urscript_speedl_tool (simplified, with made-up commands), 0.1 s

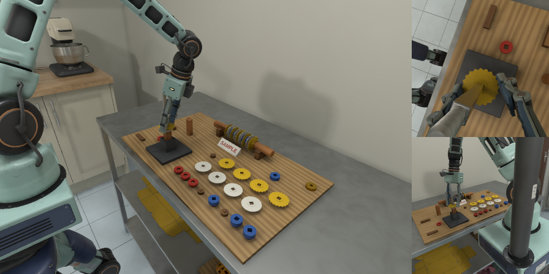R -133 376 743, -30 95 9, 29 0 96, 55. Base. Camera 510, 0 50 86, 100 -1 0

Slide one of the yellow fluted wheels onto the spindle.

speedl(in_tool([0.000, 0.000, 0.000, 0.00, 0.00, 0.00]), a=5)
rq_move(167)
set_base([0.000, 0.000, 0.00])
